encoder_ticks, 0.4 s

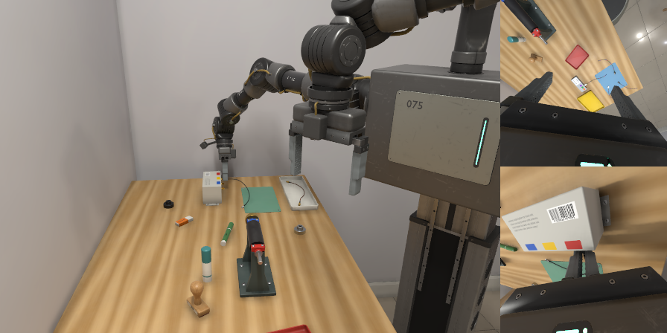R joints 64 106 -133 59 -20 55 -73, 48 -797 53, 23 27 -94, -60 -72 -35, 7. L joints 138 -12 -115 87 -55 49 -166, 451 -75 387, 0 0 -100, 0 100 0, 110. Torso joints 761. Base. Camera 964 261 635, -66 -66 -36, -71 71 0
2781,3255,534,2721,1825,2674,1222,7,3621,1912,743,3033,1419,2605,154,110,761,0,0,2048

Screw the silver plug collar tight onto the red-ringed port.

2606,3298,822,3011,1623,2149,1264,19,3620,1910,742,3031,1420,2605,154,110,762,0,0,2048
